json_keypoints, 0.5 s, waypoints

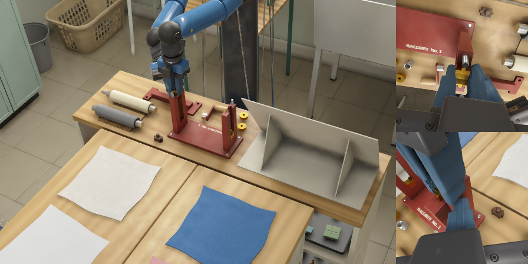R 550 -173 153, 80 34 -49, 39 -92 0, 0. L 564 -152 189, 0 -1 -100, -37 -93 1, 19. Base. Camera 1963 204 1342, -71 -15 -69, -14 99 -7
{"right": {"points": [453.9, -214.0, 212.0, 546.0, -163.7, 153.0, 553.8, -182.1, 152.9]}, "left": {"points": [564.1, -151.3, 308.8, 557.1, -170.4, 188.9, 571.7, -133.8, 188.7]}, "base": [0.0, 0.0, 0.000]}

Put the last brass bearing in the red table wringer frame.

{"right": {"points": [455.0, -211.3, 212.6, 547.0, -160.8, 153.6, 555.1, -179.6, 153.6]}, "left": {"points": [563.4, -152.3, 308.3, 554.2, -177.0, 188.2, 573.9, -127.3, 188.4]}, "base": [-0.1, -0.1, 0.000]}
